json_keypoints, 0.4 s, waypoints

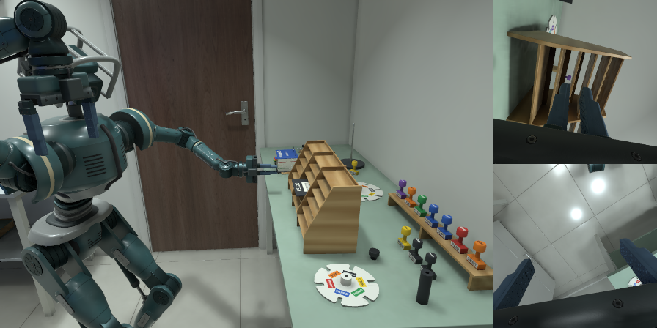R 356 -323 447, 0 0 -100, 0 100 0, 110. L 550 472 112, 95 31 -3, 3 2 100, 14. Base. Camera 878 -765 594, -33 88 -33, 94 33 -4
{"right": {"points": [356.2, -322.7, 567.4, 356.2, -387.7, 447.4, 356.3, -257.7, 447.4]}, "left": {"points": [435.8, 435.0, 116.5, 550.3, 472.7, 129.5, 549.2, 472.1, 95.2]}, "base": [0.0, 0.0, 0.000]}

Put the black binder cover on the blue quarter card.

{"right": {"points": [356.3, -322.7, 567.3, 356.3, -387.7, 447.3, 356.3, -257.7, 447.3]}, "left": {"points": [492.0, 283.0, 116.0, 606.4, 318.9, 133.5, 606.5, 318.9, 99.1]}, "base": [-0.2, 0.1, 0.000]}
